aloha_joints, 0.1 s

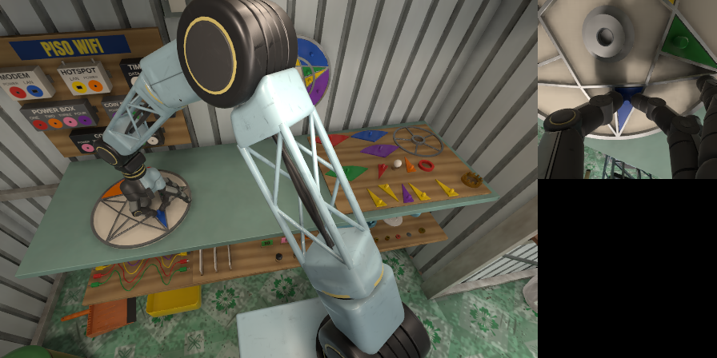R joints -27 36 22 100 -18 48 116, 557 462 34, 0 -1 -100, 52 -85 1, 9, tips 0 -18 176, 30 95 176, 0 15 178, -30 95 176. Torso joints 334. Base. Camera 17 189 723, 65 -13 -75, -19 -98 0
[-0.467, 0.635, 0.386, 1.739, -0.314, 0.834, 2.018, 0.06, 0.000, -0.018, 0.176, 0.030, 0.095, 0.176, 0.000, 0.015, 0.178, -0.030, 0.095, 0.176, 0.334, 0.000, 0.000, 0.000]

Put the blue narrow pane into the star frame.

[-0.467, 0.631, 0.387, 1.737, -0.312, 0.839, 2.017, 0.11, 0.000, -0.024, 0.176, 0.030, 0.100, 0.174, 0.000, 0.020, 0.178, -0.030, 0.100, 0.174, 0.334, 0.000, 0.000, 0.000]
